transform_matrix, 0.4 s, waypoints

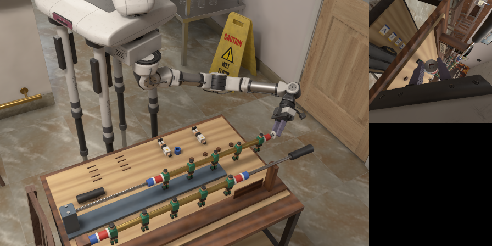R 814 232 119, 22 -84 -50, 67 -24 71, 33. Base. Camera 1338 -1047 1371, -47 57 -68, 75 66 4
matrix: 0.714 0.666 0.218 0.814 0.485 -0.244 -0.840 0.232 -0.506 0.705 -0.497 0.119; gripper: 0.033
base: 0.000 0.000 0.000

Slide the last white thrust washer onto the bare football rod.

matrix: 0.714 0.666 0.218 0.810 0.485 -0.244 -0.840 0.223 -0.506 0.705 -0.497 0.118; gripper: 0.000
